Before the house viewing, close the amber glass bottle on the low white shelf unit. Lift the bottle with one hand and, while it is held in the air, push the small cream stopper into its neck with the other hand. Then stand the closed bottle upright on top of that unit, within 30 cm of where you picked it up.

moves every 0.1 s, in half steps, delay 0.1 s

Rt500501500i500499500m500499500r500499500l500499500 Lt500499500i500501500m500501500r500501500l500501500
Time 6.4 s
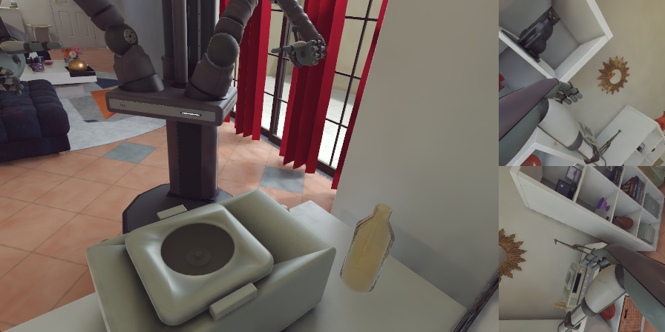C530 R384537415594492467471535411114t515476637i521609641m504609641r487610636l472611618e338468516 L535527482435497424426526562114t515524637i521391641m504391641r487390636l472389618e506476584

R510502500504500505500t500511502i500488500m500488500r500488500l501490503 L492502493504498499500t500489502i500512500m500512500r500512500l501510503
R526504497507502512500t500513502l501488502 L479506481512496498500t500487502l500512502
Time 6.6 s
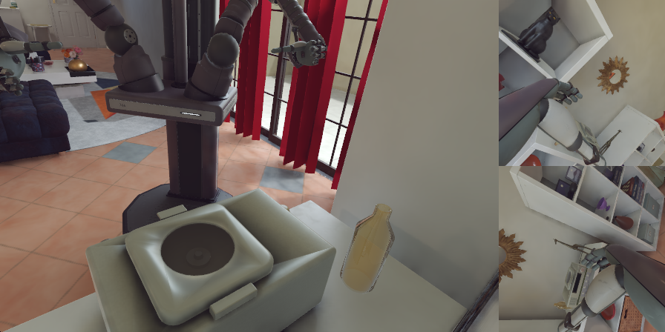C530 R385537415594493467471535411110t515480638i521605641m504605641r487606636l472607620e339468516 L535528482436497424426525562110t515520638i521395641m504395641r487394636l472393620e506476584

R548508492510502522500t500516501i500489500m500488500r500488500l500486501 L465512464521492494500i500511500m500512500r500512500l500513501
R564512490515504531500t500513500i500488500m500488500r500488500l500489500 L453516448528492487500t500494500m500505500r500505500l500504500
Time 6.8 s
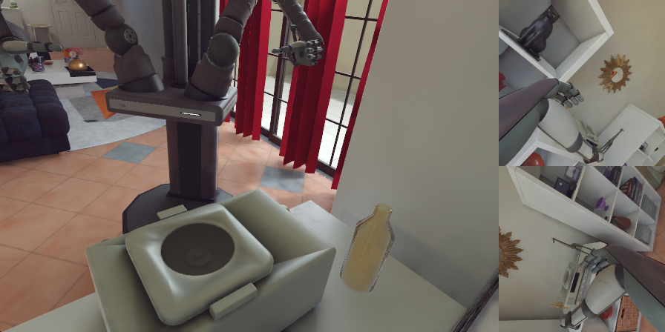C530 R387538415594497466469536412095t515488640i521598641m504598641r487599636l473599621e339467517 L533528480437500423425524562096t515513639i521402641m504402640r487401636l472401621e505475583

R575516488517504537500t500512500i500488500m500488500r500488500l500489500 L451520437532496479500t500495500i500505500m500505500r500505500l500503500
R581516488516504539500t500512500i500488500m500488500r500488500l500489500 L453522430532504476500t500498500i500501500m500501500r500504500
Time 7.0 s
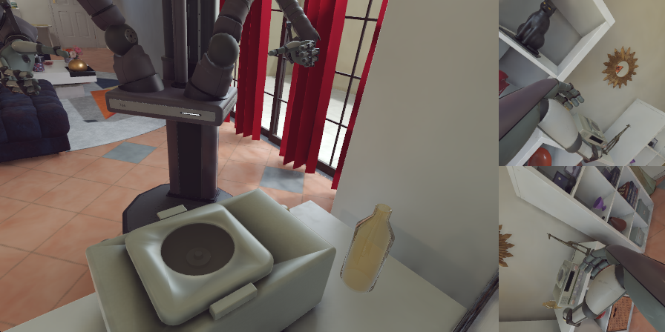C530 R394540413593511465464537414074t515499640i521588641m504588641r488588636l473589621e343464519 L528531474439513422425521562087t515508639i521407641m504406641r488406636l472404621e499469578

R582516487514504540500t500504500i500489500m500489500r500489500l500491500 L459522425533512474500t500489501i500506500m500504500
R582516487513504541500t500502500i500495500m500495500r500495500 L466522420531516472500t500498500i500501500m500501500
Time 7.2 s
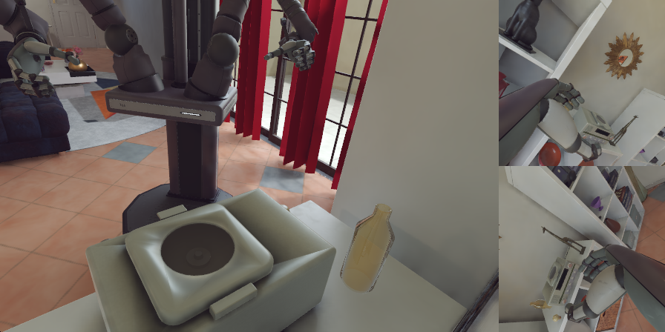C530 R400542413592520465460537416063t515504640i521582641m504582641r488583636l473583621e345463519 L525533469439522424427521565085t515507640i521407641m504407641r488408636l472406621e498467576

R582516487512504540500t500501500i500496500m500496500r500496500l500498500 L473520416529516469500t500490501i500506500m500503500
R584516489512504540500 L482520414528514467500t500505500i500499500m500501500
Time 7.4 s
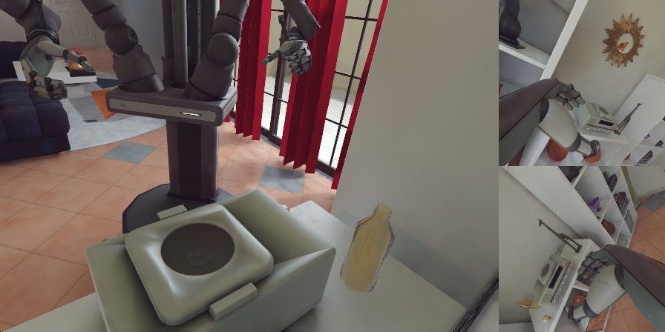C530 R409545411587535465453534418058t515505640i521578641m504578641r488579636l473580621e349462518 L521536460437537432434520572077t515502640i521411641m504409641r488409636l472406621e499463569

R584518489510502538500t500503500 L488518412526512466500i500499500
R582518487505500537500t500503500i500497500m500498500 L495516411527506463500t500506499
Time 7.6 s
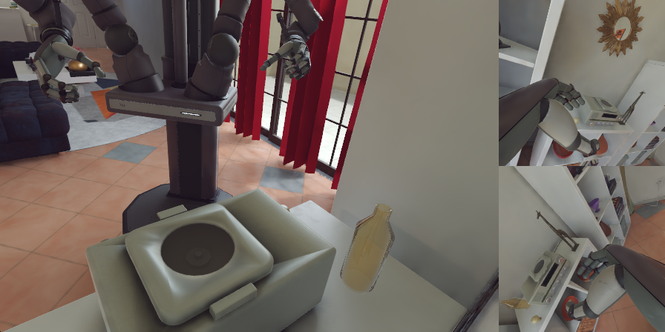C530 R414546410583543466450532419056t515506640i521577641m504577641r488577636l473580621e350461517 L520538455438546436438520575078t515503641i521411641m504410641r488409636l472406621e500462566

R584518486503500539500t500510500i500494499m500497499 L501514412525502461500
R584516486503502542500t499500500i500501500m500501500 L507514414523498461500
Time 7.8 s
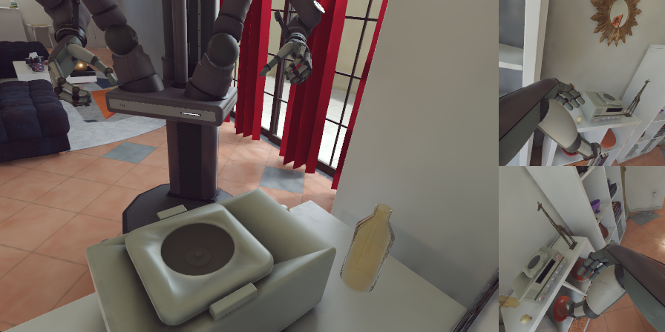C530 R421549409578553467447527420052t515508640i521575641m504576641r488577636l473580621e353461513 L520540447443558442442521579081t515506640i521410641m504410641r488409636l472406621e502460561

R585516487504506543500t500497500i500503500 L514514416520494461500
R585518490503508542500m500502500 L517512416518492462500
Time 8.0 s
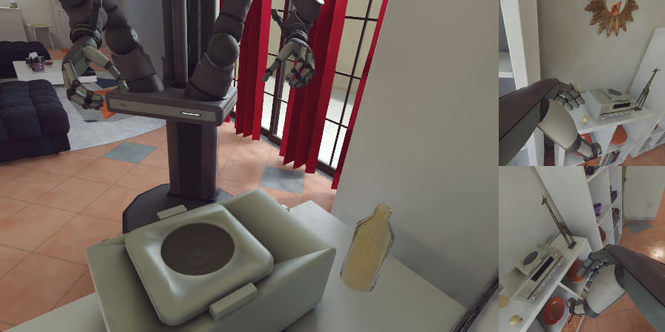C530 R430551407568565467442520421052t515509640i521576641m504576640r488577636l473580621e360462506 L522543438452570447444522580082t515506640i521410641m504410641r488409636l472406621e504458553

R585520490499506534500 L524510419517488463500
R581522488495502519500 L527510419517484463500
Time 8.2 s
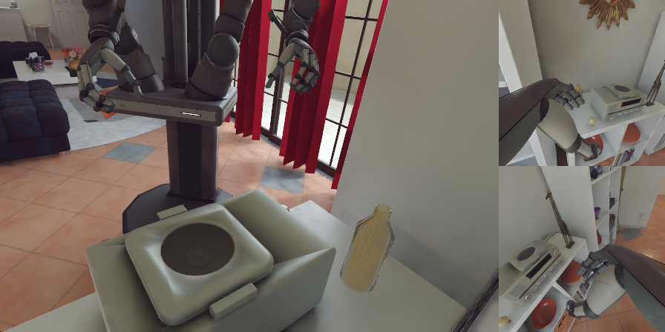C530 R435553407561571466439515422054t515508640i521576641m504577640r488577636l473580621e363463504 L524544433460576449445524580082t515506640i521410641m504410641r488409636l472406621e505457550

R579524490492498509500 L529510422517480463500
R578524488491496502500 L531510424515476465500
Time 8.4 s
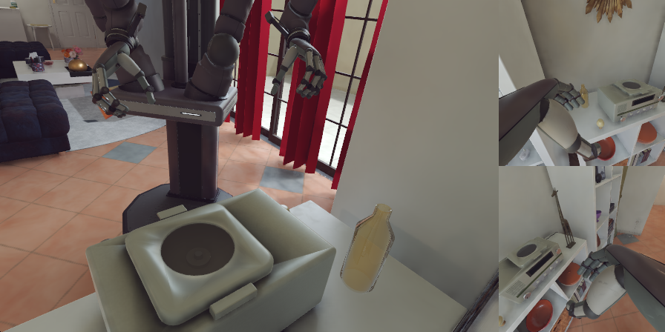C530 R444556405557574465439509422054t515507640i521576641m504577640r488577636l473580621e371465497 L528546424474584452443526578082t515506640i521410641m504410641r488409636l472406621e506456540

R578524488491494502500 L533508424513474466500e519498422
R578524491490494500500 L533508424512474467500e525504420
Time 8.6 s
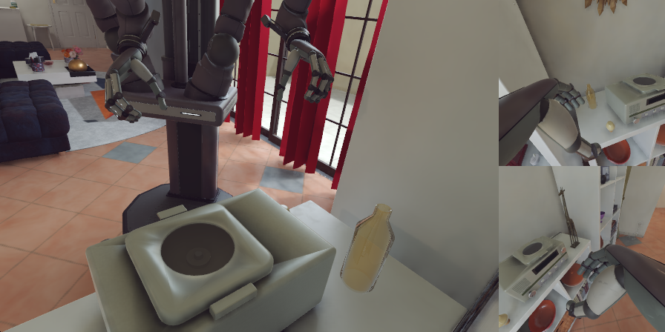C530 R449558404557574464439508421054t515507640i521576641m504577640r488577636l473580621e374466495 L531547419483587454441528575082t515506640i521410641m504410641r488409636l472406621e506455537

R578524491490494500500 L531510424511474466500
R578524491490496500500 L531510424511472466500
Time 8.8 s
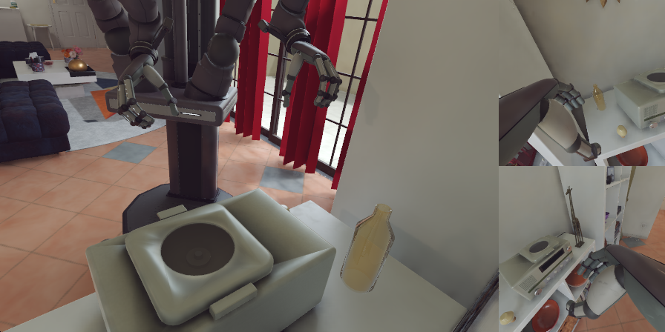C530 R456560403557573463441505419054t515507640i521576641m504577640r488577636l473580621e379468491 L535549412495590457438531572082t515506640i521410641m504410641r488409636l472406621e508455530

R576524489490496500500 L535510423504474479500
R579524490490494500500 L540514426490478500500
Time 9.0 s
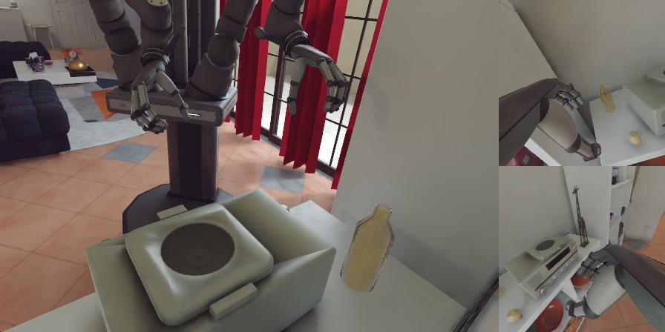C530 R465563401558572461442502418054t515507640i521576641m504577640r488577636l473580621e387471486 L539550403509591460435536567082t515506640i521410641m504410641r488409636l472406621e511457517

R579524490491494502500 L544518428477484519500
R578524491491494502500 L545520432471488528500
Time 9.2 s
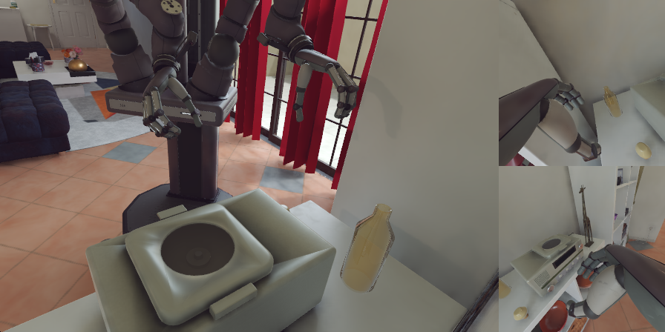C530 R470564400558571461444500417054t515507640i521576641m504577640r488577636l473580621e389473485 L542551398509590458431536562082t515506640i521410641m504410641r488409636l472406621e511458514

R576526489490496500500 L543524432471488531500
R576528489490496500500 L544528433471488531500
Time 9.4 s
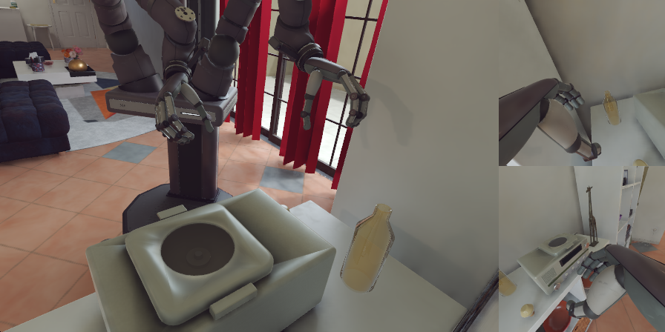C530 R479567399558571460445497416054t515507640i521576641m504577640r488577636l473580621e397477481 L546554390501586448424534556082t515506640i521410641m504410641r488409636l472406621e513461504

R575530488490496500500 L542532435470488532500
R575530488490494500500 L541536436470488532500
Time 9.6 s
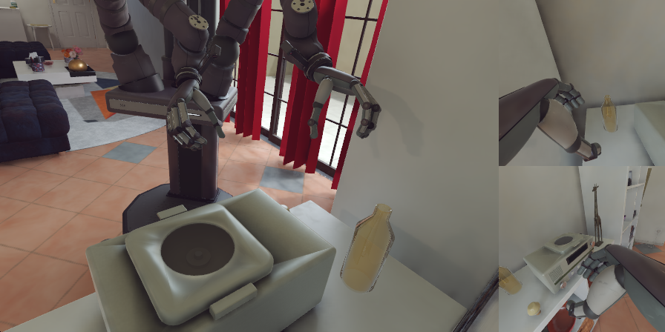C530 R484569398558570459446495416054t515507640i521576641m504577640r488577636l473580621e400479480 L549556385496582443420532551082t515506640i521410641m504410641r488409636l472406621e514462501

R574532486490494500500 L538542438470488532500
R572536488490494500500 L536550440468488531500
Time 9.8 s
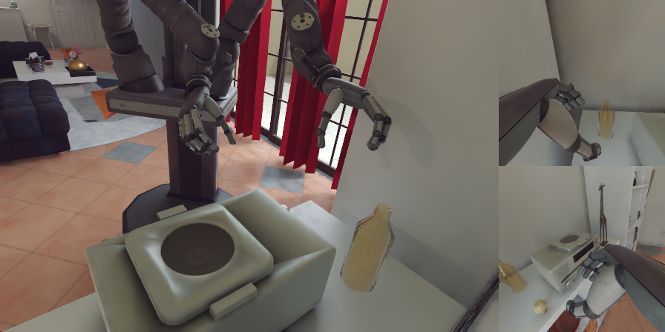C530 R491572397559569458448493415054t515507640i521576641m504577640r488577636l473580621e406483479 L553559379490576436416528546082t515506640i521410641m504410641r488409636l472406621e517466495

R568540486491494502500 L536556443468486531500
R568542486491494502500 L531562446470486532500
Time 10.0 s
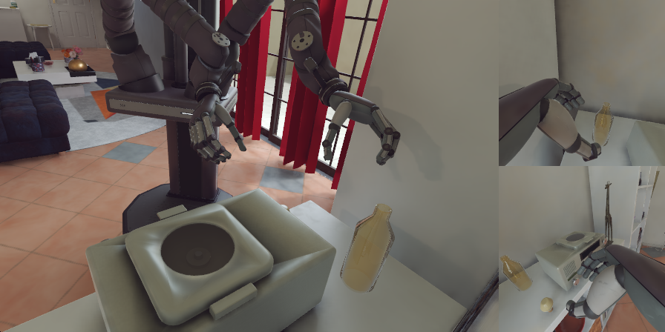C530 R499576395560568457450490414054t515507640i521576641m504577640r488577636l473580621e414490476 L556565371485567428411523539082t515506640i521410641m504410641r488409636l472406621e523474487

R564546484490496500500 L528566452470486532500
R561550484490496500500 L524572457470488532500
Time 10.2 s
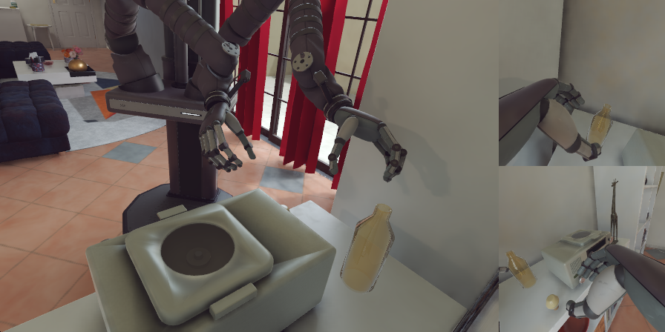C530 R505580393560567456451487414054t515507640i521576641m504577640r488577636l473580621e419495475 L559570366482559421408517534082t515506640i521410641m504410641r488409636l472406621e528480482

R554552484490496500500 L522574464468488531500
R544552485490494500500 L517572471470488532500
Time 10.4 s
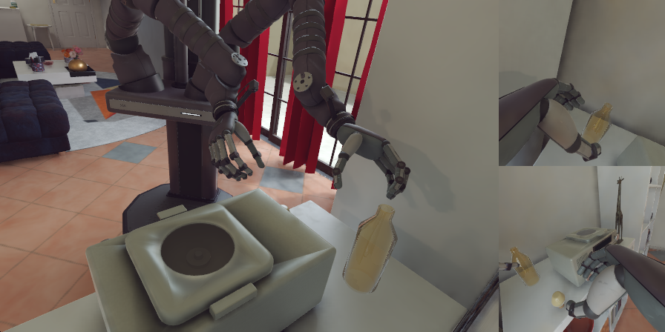C530 R509584392560566455452485414054t515507640i521576641m504577640r488577636l473580621e422498475 L560575363480552417406512531082t515506640i521410641m504410641r488409636l472406621e530484480

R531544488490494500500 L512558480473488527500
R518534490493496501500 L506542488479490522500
